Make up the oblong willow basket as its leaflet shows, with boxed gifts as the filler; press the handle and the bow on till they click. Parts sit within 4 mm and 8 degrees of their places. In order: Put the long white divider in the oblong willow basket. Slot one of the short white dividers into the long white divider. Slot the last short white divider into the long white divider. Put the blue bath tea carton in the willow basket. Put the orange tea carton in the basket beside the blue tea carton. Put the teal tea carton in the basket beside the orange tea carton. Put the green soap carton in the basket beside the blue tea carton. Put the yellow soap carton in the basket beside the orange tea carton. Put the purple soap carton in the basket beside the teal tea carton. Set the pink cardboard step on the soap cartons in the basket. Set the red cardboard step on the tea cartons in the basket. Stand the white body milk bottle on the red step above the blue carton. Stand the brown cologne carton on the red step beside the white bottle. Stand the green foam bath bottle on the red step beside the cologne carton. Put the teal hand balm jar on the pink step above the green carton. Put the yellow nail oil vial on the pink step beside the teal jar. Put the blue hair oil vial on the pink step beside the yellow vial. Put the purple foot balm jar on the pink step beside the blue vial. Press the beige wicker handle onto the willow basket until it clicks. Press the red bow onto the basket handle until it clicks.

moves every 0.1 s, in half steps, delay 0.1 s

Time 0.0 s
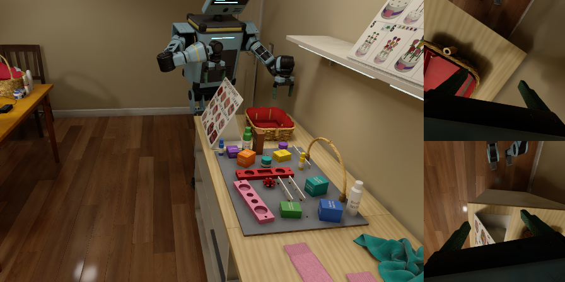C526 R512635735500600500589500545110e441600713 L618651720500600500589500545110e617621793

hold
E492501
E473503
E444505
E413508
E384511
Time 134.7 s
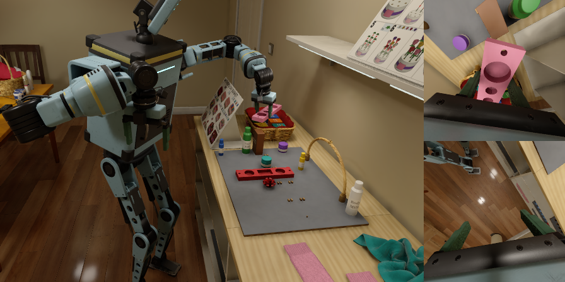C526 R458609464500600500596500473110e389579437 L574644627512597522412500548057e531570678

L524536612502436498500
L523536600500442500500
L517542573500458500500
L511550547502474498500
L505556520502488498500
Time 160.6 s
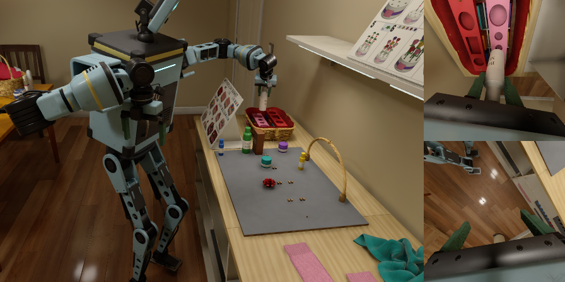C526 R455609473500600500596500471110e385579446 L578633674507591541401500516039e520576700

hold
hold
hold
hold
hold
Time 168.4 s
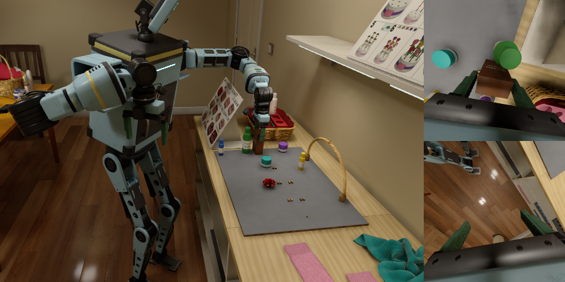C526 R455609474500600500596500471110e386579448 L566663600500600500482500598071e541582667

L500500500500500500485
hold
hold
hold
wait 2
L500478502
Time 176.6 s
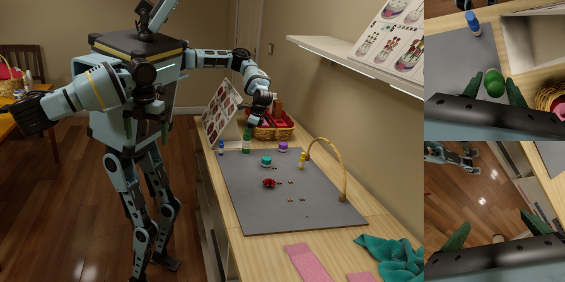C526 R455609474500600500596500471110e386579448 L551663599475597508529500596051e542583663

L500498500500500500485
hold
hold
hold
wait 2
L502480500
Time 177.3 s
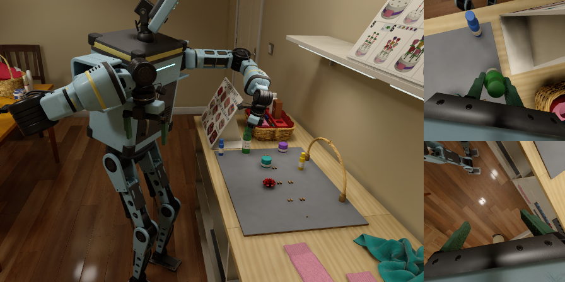C526 R455609474500600500596500471110e386579448 L551663599475597508529500596039e542583663

L504454504500496500500
L513426515500484498500e492462528
L522410527500472500500e486456539
L530402534500464500500e481460545
L534408536500460500500e481466543
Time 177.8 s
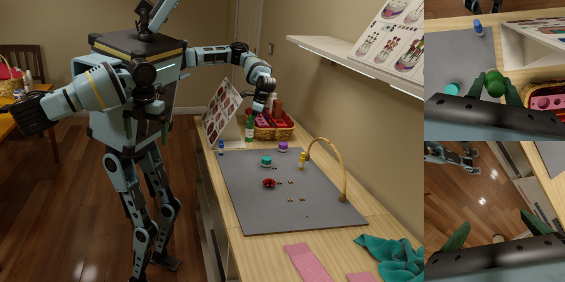C526 R455609474500600500596500471110e386579448 L554649602475597505518500598039e541576669

L538438540500458502500
L543466545500452500500
L549486553500444500500
L557496560500436500500
L560502564500434500500
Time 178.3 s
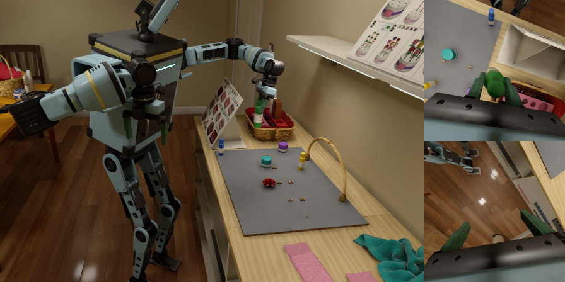C526 R455609474500600500596500471110e386579448 L566634616475597491468500595039e535572681

L560502564500434500500e480502533
L560502564502432500500
L562500562502432498500
L560504564500434498500
L562502566500434498500
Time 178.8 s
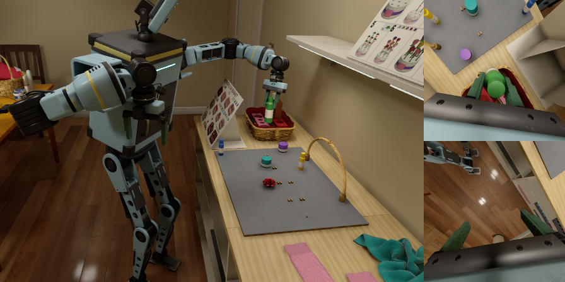C526 R455609474500600500596500471110e386579448 L583635633485597479418500557039e530574689

L562504566500434500500
L560506564500434500500
L555510557500440500500e496498504
L547514549500450498500
L532522534500466498500
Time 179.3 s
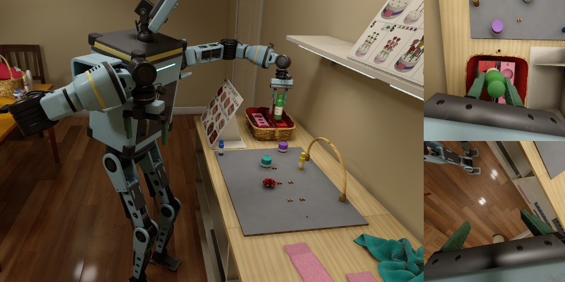C526 R455609474500600500596500471110e386579448 L597637649498596474400499506039e528575692

L517532519502482500500
L506522506502492500500
hold
hold
hold
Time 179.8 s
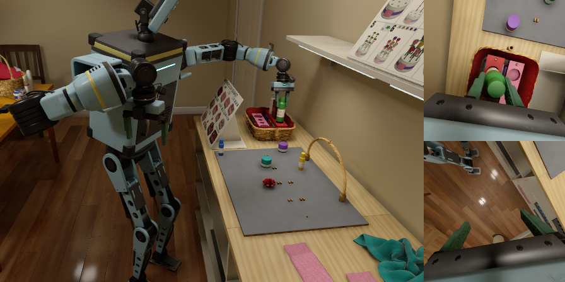C526 R455609474500600500596500471110e386579448 L602642654503597475401500488039e528577692

hold
L500502498
L500504496
L500514496
L500522498
L500524500
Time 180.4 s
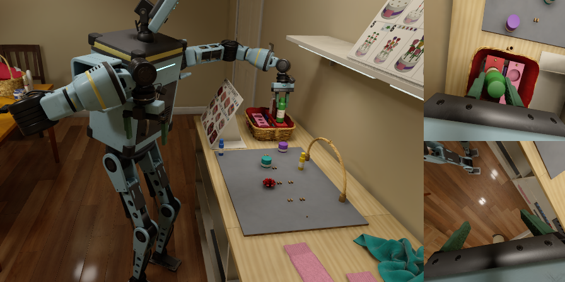C526 R455609474500600500596500471110e386579448 L602643653503597475401500488039e529577692

L500518500
L500508500
hold
hold
L500500500498500500515
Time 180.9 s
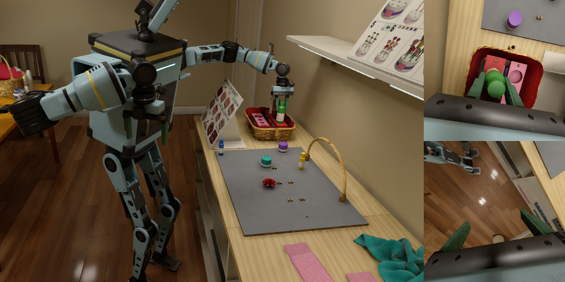C526 R455609474500600500596500471110e386579448 L602647653503597475401500488039e529579691

hold
L500500502500500500500
hold
hold
hold
L495490490500512500500
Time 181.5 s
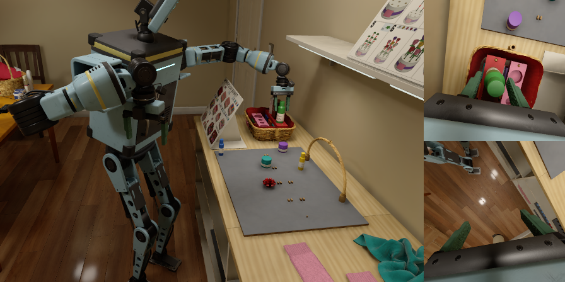C526 R455609474500600500596500471110e386579448 L602647653503597474401500488054e529579691

L489480477500526500518
L484484461498544500500
L479494449496562502500
L475500442496570502500e524496463
L473500442498572502500
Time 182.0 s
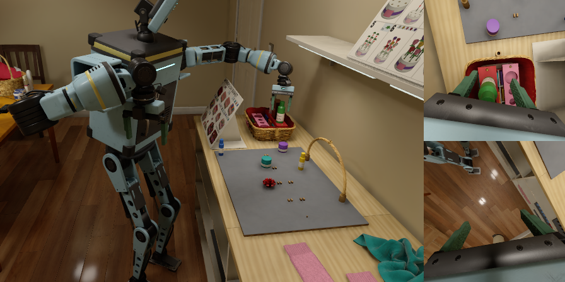C526 R455609474500600500596500471110e386579448 L598645644493596473404500527072e531579688

L473500442498574502500
L473502442498574502500
L475504442498572502500
L473506442498574504500e523502445
L475512444498574504500e524502441
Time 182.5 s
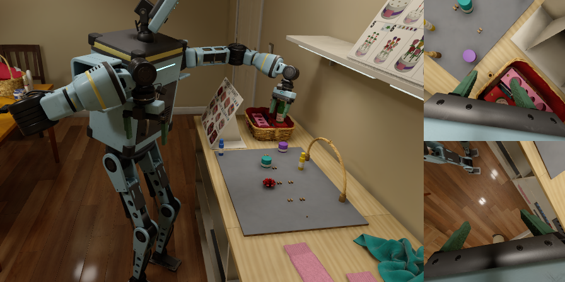C526 R455609474500600500596500471110e386579448 L592645630477595481437500578072e538579676

L477516447498572504500e522504439
L475520446500574504500
L477522447500574502500
L479522447500574502500
L479522447500572504500
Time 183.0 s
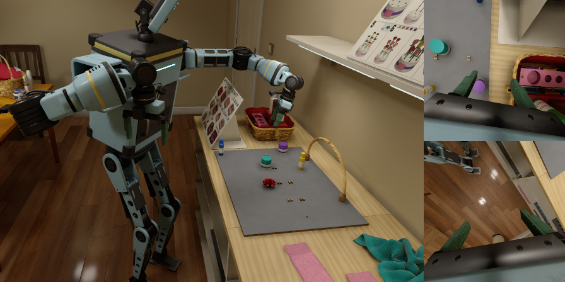C526 R455609474500600500596500471110e386579448 L585650613467594503508500600072e543581659

L481522445502572504500e508506430
L481522447502572502500e504504432
L483520447502574502500e502504436
L483522447502574502500e500506438
L483526447504572502500
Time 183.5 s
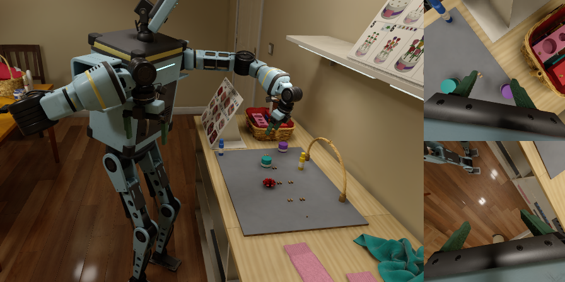C526 R455609474500600500596500471110e386579448 L580656599474593526570500571072e545583642

L485518443502572502500
L485522443502572500500
L485524443502574500500
L485522443504574500500e491500451
L486522441504574500500e489496451
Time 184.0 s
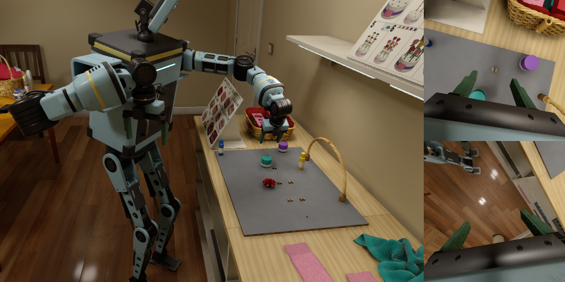C526 R455609474500600500596500471110e386579448 L576662584496592539599500510072e544585627

L488520439502572498500
L487520443502568498500
L489518453502556500500
L492512467502538500500
L497504484500520498500
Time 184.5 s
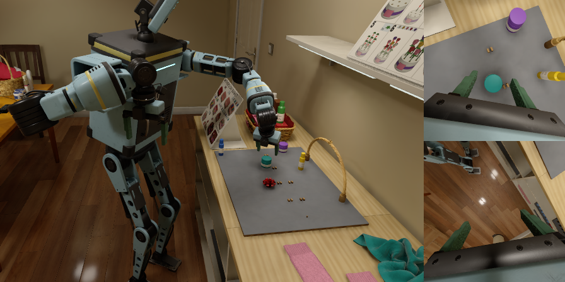C526 R455609474500600500596500471110e386579448 L573667569520591537588500452072e541586616

hold
hold
L500500500
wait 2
L500508496
L500518494
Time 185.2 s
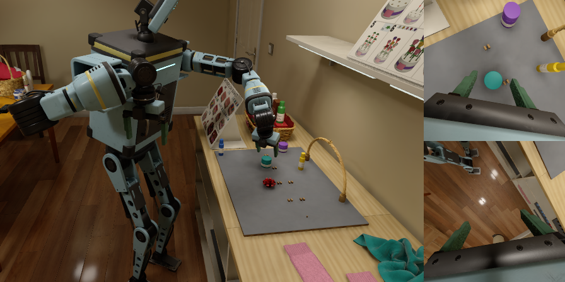C526 R455609474500600500596500471110e386579448 L572667568523591536585499448072e541586615

L500526496
L502528500500500500485
L500534502
L500534500e495516490
L500522500
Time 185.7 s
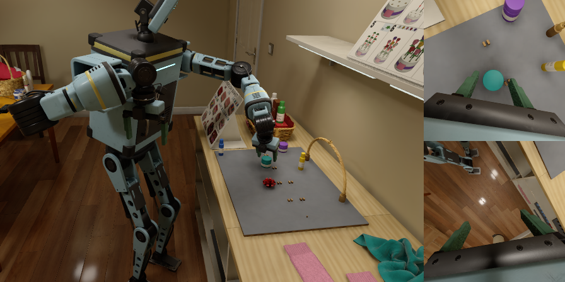C526 R455609474500600500596500471110e386579448 L573674567523591536585500448058e540591613

hold
L500500500
L500500500500500500485
hold
hold
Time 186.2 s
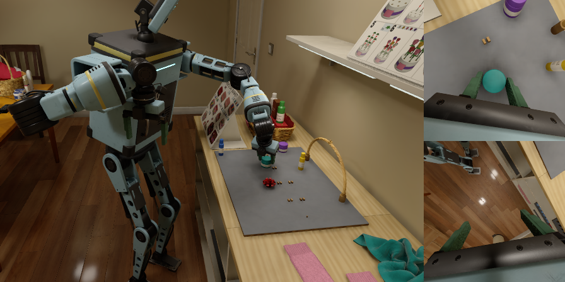C526 R455609474500600500596500471110e386579448 L573677567523591536585500448045e539592612

hold
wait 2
L500476502
L500452508
L502442530500496500500
L502446560500494502500
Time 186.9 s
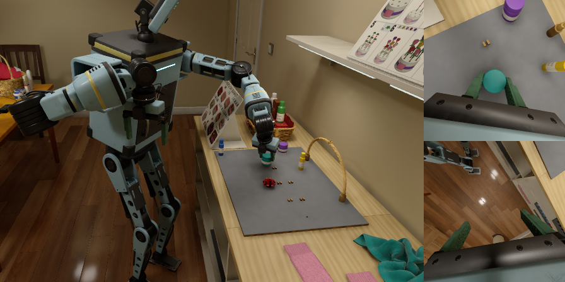C526 R455609474500600500596500471110e386579448 L573672568523591536585499448045e540589614

L505450590500492500500e523452588
L505454611500488500500e518452603
L505456621502488502500e509458613
L505456623502488502500e501464614
L507456621500488500500e491466614
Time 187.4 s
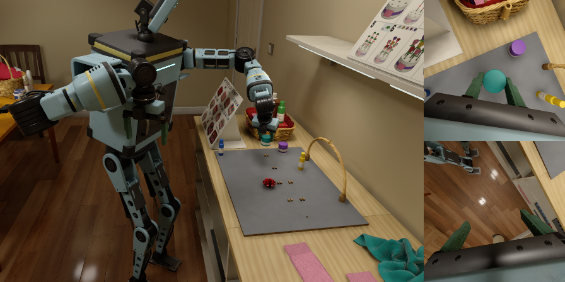C526 R455609474500600500596500471110e386579448 L573659592519591537589500455045e545577639

L507458621500488500500e483472613
L507468623502488500500e475482609
L504482626502488502500e470492606
L506490627502488500500e462500604
L506498627502488500500
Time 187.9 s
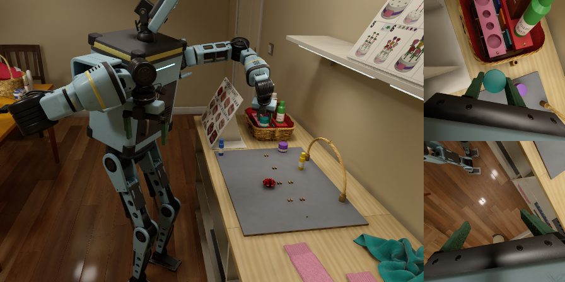C526 R455609474500600500596500471110e386579448 L575649625515591539594500465045e540570669

L506498627500488500500e448526601
L504502626500488500500e444526593
L504502628502488500500
L506502627500488500500
L506508625500488500500
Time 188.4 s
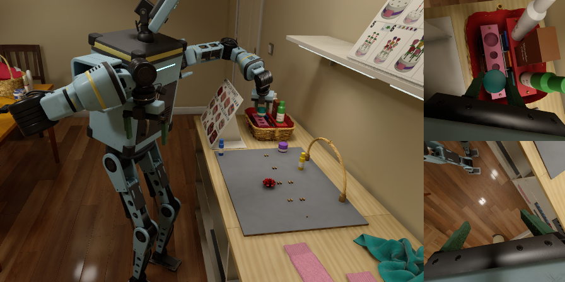C526 R455609474500600500596500471110e386579448 L576649656511591540597499474045e526575695

L507510617502488500500
L504522592502490500500
L502534562
L502546530500498500500
L499548510
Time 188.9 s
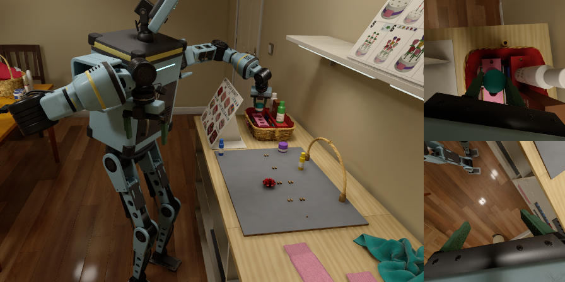C526 R455609474500600500596500471110e386579448 L577654687506591542599500484045e514580706

L500532502
hold
L500500498
hold
hold
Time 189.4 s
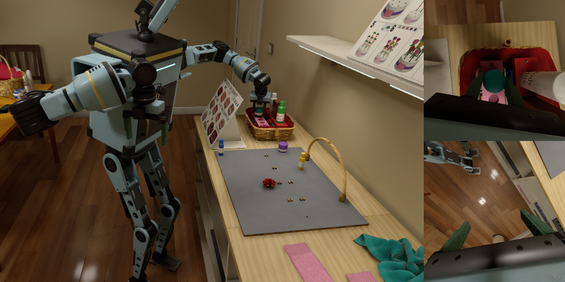C526 R455609474500600500596500471110e386579448 L577661689506591541599500485045e516581706

hold
hold
L500504498
L500512498
L500522498
L500528500
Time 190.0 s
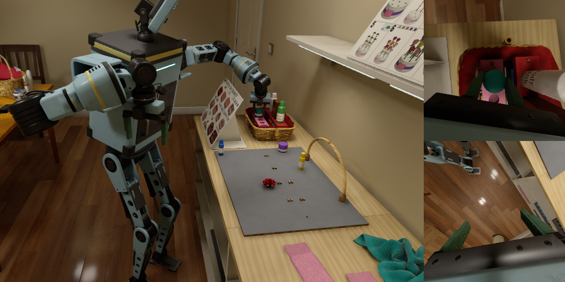C526 R455609474500600500596500471110e386579448 L577663688506591541599500485045e516581705

L500526500
L500520500
L500510500
L500504500
hold
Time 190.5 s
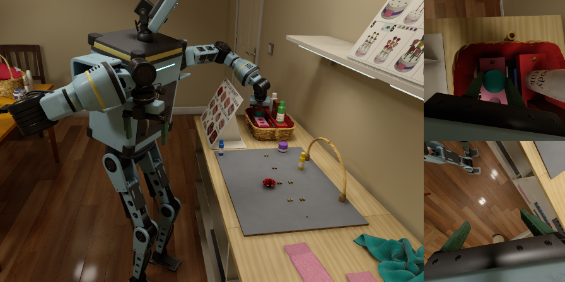C526 R455609474500600500596500471110e386579448 L577668688506591542599500485045e518582704

hold
L500504500500500500515
hold
hold
hold
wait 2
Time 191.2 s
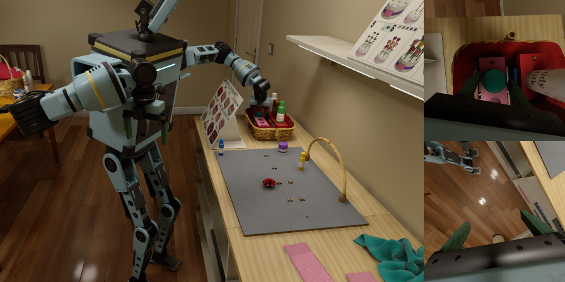C526 R455609474500600500596500471110e386579448 L578668688506591542599500485060e518582703

hold
L500480500
L500458500
L500440500
L500434496498500500490
L497444480496494500500
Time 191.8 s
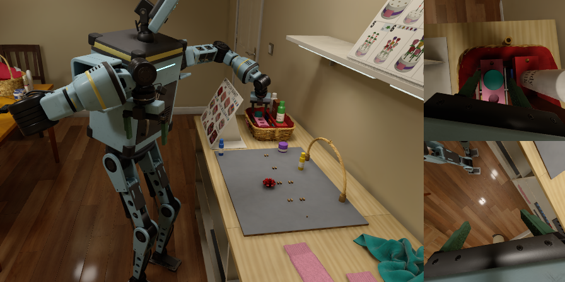C526 R455609474500600500596500471110e386579448 L577660688507591542599500485060e515581706

L493462457494486502500
L489482423486476503500
L486496395480468501500
L485504379478464499500e543486458
L488506375478462499500
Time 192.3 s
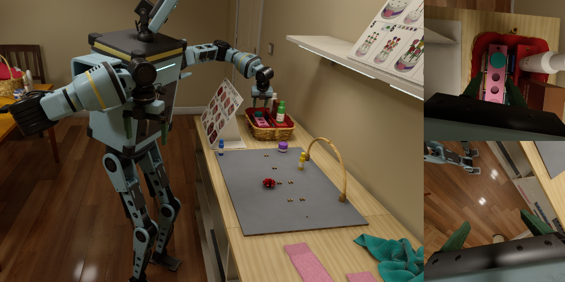C526 R455609474500600500596500471110e386579448 L575652673500595533600499501050e519580703

L496506372476460497500
L504508370476460497500
L522504373476462495500
L537504378477462491500e542496438
L547504381477460489500e540496434
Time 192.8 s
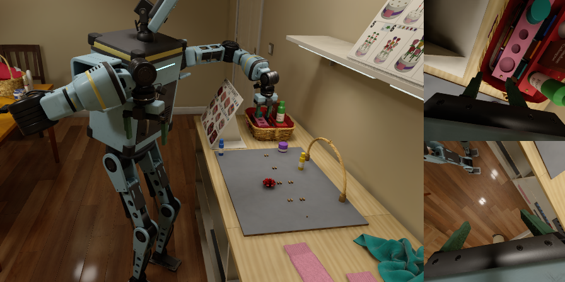C526 R455609474500600500596500471110e386579448 L576653638496599511593500537050e531578689

L551504381479460487500
L553502383481462485500
L555504383481462485500
L557504385481462483500e527506419
L557502387483462481500
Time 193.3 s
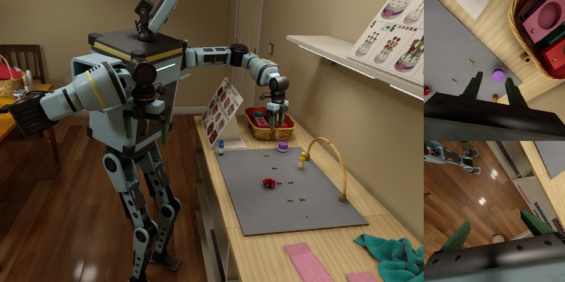C526 R455609474500600500596500471110e386579448 L589654606507599493573500568050e541579669

L559500387485462479500
L559504387487460479500
L559502387487462477500
L557502393489464477500e501512388
L547510415493470482500
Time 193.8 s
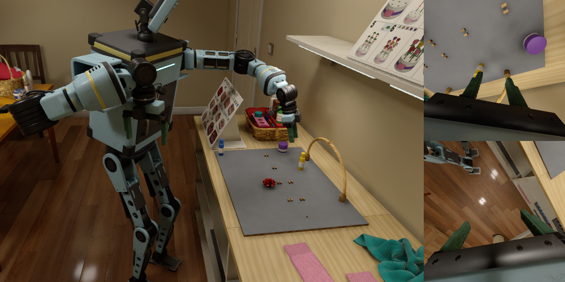C526 R455609474500600500596500471110e386579448 L605655575528595486544500590050e545583643

L534520440495478486500
L520534469497488490500
L511540489
L506528500500498496500
hold
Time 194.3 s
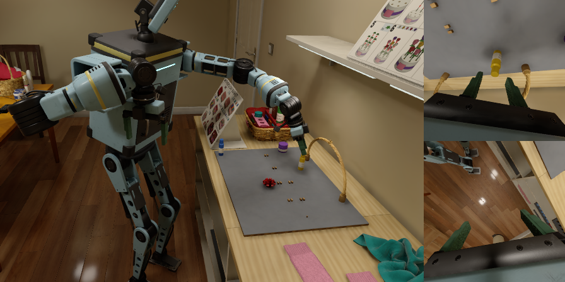C526 R455609474500600500596500471110e386579448 L612662561540591488528501596050e543589624

L500500500
hold
hold
hold
L500518502
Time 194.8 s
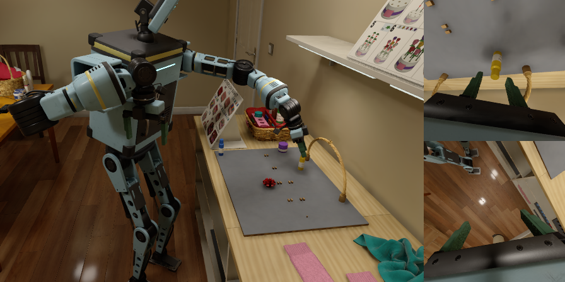C526 R455609474500600500596500471110e386579448 L612663561541590488528500596050e543590624

L500536502500502500485
L498544500
L500536498500500500500
L500522498
hold
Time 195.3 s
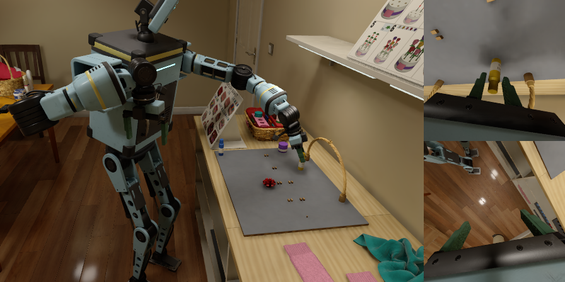C526 R455609474500600500596500471110e386579448 L612671561541591488528500596035e542595622

hold
L500500502500500500486
L500500502
hold
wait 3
L500480502
